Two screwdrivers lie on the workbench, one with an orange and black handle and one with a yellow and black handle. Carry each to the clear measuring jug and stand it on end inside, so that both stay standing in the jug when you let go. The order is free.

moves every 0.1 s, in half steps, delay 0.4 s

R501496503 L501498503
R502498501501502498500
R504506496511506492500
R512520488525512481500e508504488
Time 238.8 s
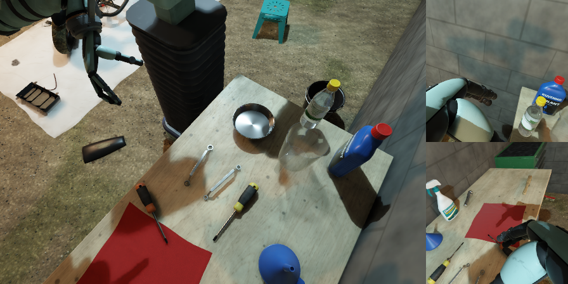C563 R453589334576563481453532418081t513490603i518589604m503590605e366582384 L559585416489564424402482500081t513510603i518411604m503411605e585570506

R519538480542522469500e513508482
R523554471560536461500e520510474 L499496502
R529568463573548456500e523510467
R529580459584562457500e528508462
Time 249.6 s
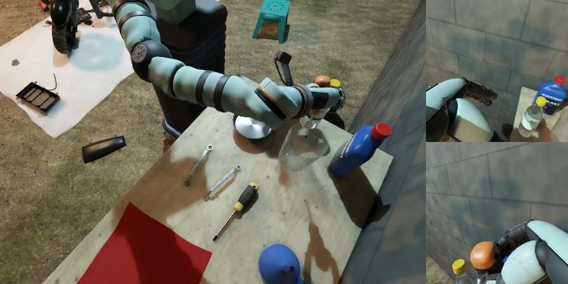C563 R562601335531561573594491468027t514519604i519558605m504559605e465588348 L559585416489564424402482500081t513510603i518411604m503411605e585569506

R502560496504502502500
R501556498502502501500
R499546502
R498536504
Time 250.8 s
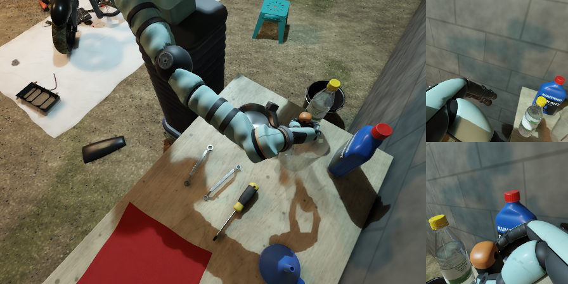C563 R564632333532556576593496464027t514519604i519558605m504559605e475598356 L559585416489564424402482500081t513510603i518411604m503411605e585569506

R498500504t500499500i500501500m500501500
Rt500499500i500501500
R496498503t500499500i500502500m500502500
Rt499498500i500502500m500503500
Rt499495500i500506500m500506500
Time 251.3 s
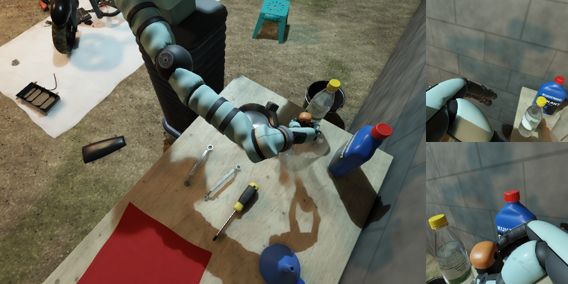C563 R564633333532557576593496464028t514518605i518558605m504560605e475598356 L559585416489564424402482500081t513510603i518411604m503411605e585569506

Rt499491500i500510500m500509500
Rt499493500i499508500m499507500
hold
hold
hold
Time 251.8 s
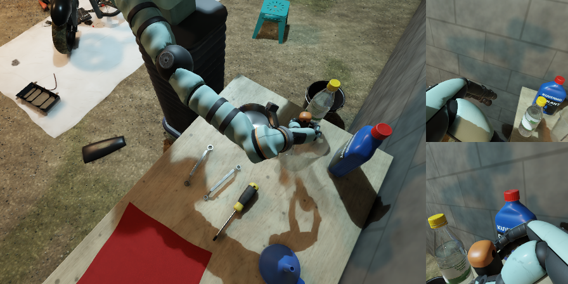C563 R564633333532557576593496464035t514515605i519562605m504563606e476598356 L559585416489564424402482500081t513510603i518411604m503411605e585569506

hold
hold
hold
hold
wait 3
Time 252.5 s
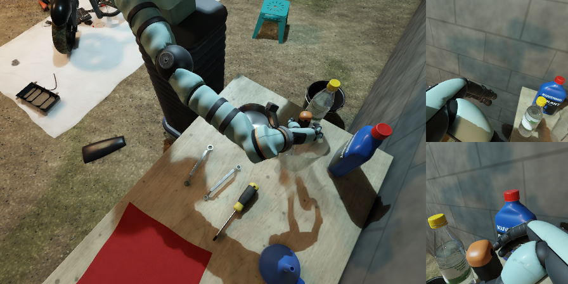C563 R564633333532557576593496464049t513509605i518569605m503570606e475598356 L559585416489564424402482500081t513510603i518411604m503411605e585569506

hold
hold
R496494504
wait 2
R497496505
R496494503
R493482492
R485466481
R472444471
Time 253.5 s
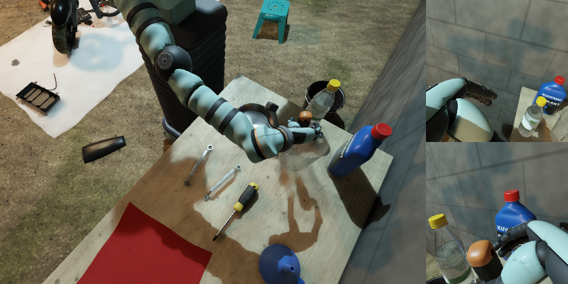C563 R563633333532557576593496464049t513509605i518569605m503570606e475598356 L559585416489564424402482500081t513510603i518411604m503411605e585569506

R461426463t500498500i500503500m500502500
R452422471502500501500t500496500i500504500m500504500
R447424485i500504500
R454446497
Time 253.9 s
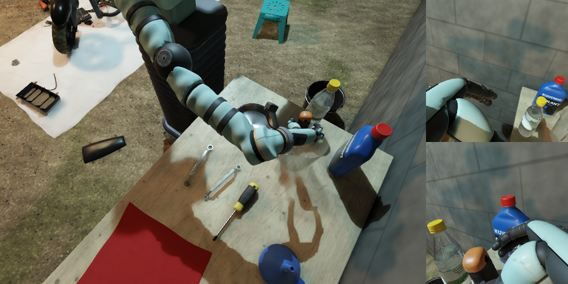C563 R562628329532557576593496464049t513509605i518569605m503570606e475596355 L560585416489564424402482500081t513510603i518411604m503411605e585569506

R468468506
R483484507
R495494506
hold
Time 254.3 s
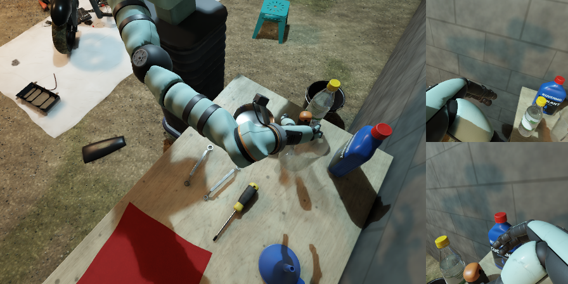C563 R551612323532557576593496464055t513505605i518573605m503573606e464590348 L559585416489564424402482500081t513510603i518411604m503411605e585569506

hold
hold
hold
R498496504498500499500
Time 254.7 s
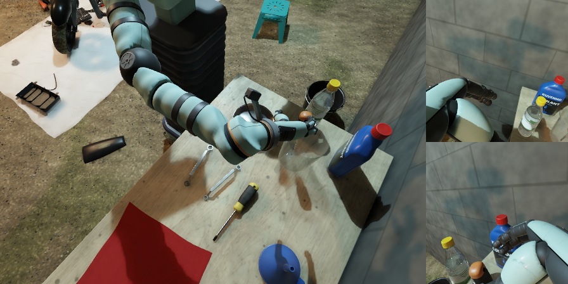C563 R548610323532556576593496464056t513505605i518574605m503574606e458591346 L559585416489564424402482500081t513510603i518411604m503411605e585569506

R504496502494500495500
R512494499488502488500
R520492496481504479500e501506503
R528490494474506471500e497504501
R532490489468510466500e496506500
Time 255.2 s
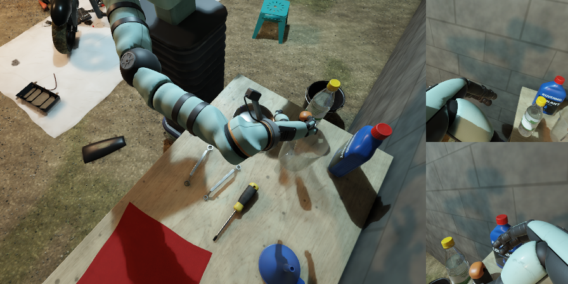C563 R548610323532556576593496464056t513505605i518574605m503574606e458591346 L559585416489564424402482500081t513510603i518411604m503411605e585569506

R535490484462516463500e493508501
R536488478461524463500e491508500
R531492469459532466500e489510499
R524502461460540473500e488514501
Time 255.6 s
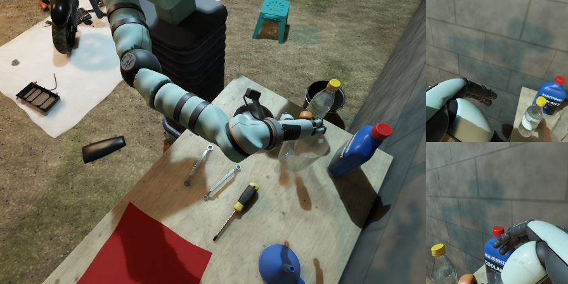C563 R553609322543561567590477464057t513505605i518574605m503574606e458592346 L559585416489564424402482500081t513510603i518411604m503411605e585569506

R515516452461548485500e488514501
R502534447463554497500e487512500
R484554447466556510500
R466574452471554528500e486512502
